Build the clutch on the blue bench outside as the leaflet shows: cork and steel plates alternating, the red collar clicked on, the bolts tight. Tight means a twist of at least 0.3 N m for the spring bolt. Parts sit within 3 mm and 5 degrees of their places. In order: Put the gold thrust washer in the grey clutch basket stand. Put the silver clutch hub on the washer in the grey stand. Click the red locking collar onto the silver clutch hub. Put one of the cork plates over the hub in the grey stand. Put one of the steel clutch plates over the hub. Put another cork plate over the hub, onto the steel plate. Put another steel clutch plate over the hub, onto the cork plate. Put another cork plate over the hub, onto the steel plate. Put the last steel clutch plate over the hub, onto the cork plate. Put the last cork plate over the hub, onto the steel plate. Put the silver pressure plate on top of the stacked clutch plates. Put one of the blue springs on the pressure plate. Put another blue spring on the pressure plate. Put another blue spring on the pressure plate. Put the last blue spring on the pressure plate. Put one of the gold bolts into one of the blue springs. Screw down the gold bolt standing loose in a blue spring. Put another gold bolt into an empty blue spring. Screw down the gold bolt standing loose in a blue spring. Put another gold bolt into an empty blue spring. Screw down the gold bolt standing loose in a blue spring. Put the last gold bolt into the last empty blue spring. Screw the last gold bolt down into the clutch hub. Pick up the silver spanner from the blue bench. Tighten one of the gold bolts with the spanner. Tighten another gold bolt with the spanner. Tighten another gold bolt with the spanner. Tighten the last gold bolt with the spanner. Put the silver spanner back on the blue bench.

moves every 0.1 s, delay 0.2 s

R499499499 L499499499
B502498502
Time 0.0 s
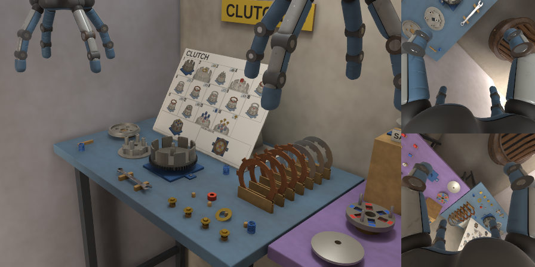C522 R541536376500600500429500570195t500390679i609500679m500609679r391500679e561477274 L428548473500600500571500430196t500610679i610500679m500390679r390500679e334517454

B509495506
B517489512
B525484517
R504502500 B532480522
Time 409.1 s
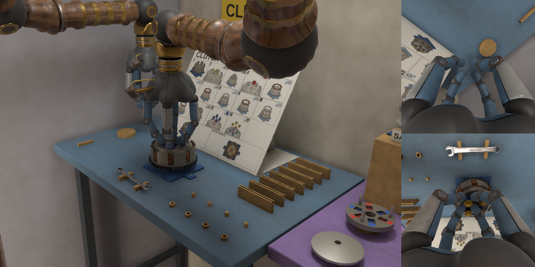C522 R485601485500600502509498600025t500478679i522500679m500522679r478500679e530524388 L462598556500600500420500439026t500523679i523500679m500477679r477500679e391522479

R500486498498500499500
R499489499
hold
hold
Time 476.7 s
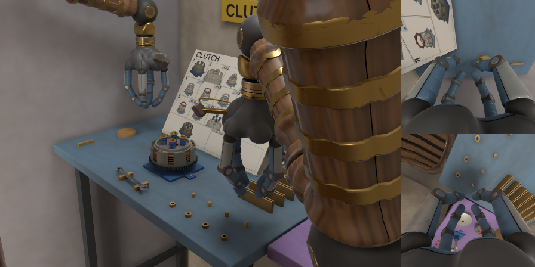C522 R529598418501600500587500550029t500475679i525500679m500524678r475500679e540563320 L462598556500600500490500400026t500523679i523500679m500477679r477500679e386495491

hold
hold
hold
hold
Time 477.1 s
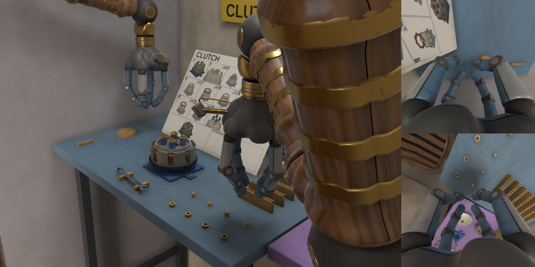C522 R529598418501600500587500550029t500475679i525500679m500524678r475500679e540563320 L462598556500600500490500400026t500523679i523500679m500477679r477500679e386495491

hold
hold
hold
hold
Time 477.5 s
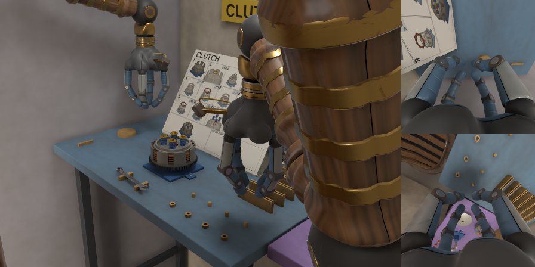C522 R529598418501600500587500550029t500475679i525500679m500524678r475500679e540563320 L462598556500600500490500400026t500523679i523500679m500477679r477500679e386495491

done
